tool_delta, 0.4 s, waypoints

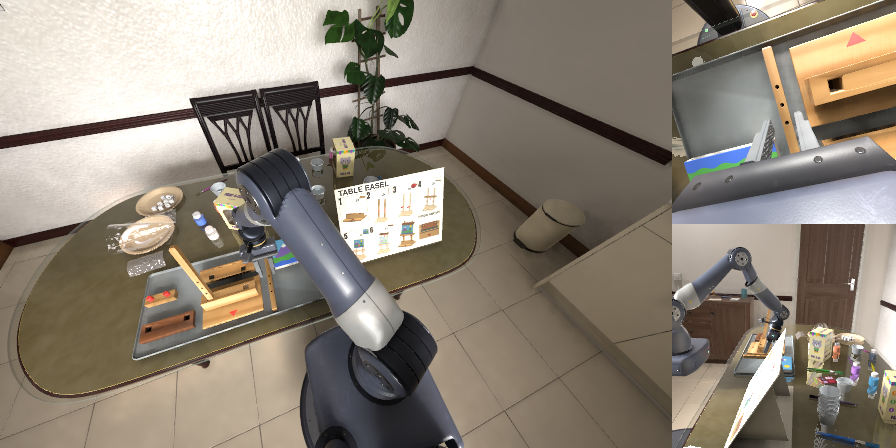R -240 712 365, 11 94 -33, -95 0 -33, 32. Base. Camera 769, 0 78 63, 100 0 0

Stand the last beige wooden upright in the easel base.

R494500531500500501500 B500500500
